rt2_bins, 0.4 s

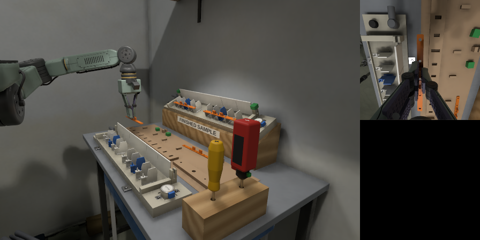R 663 158 122, 1 -3 -100, 100 -7 1, 3. Base. Camera 276 -690 339, 59 76 -26, 79 -61 1

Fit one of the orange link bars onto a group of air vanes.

0 61 107 122 134 127 128 255 128 128 128
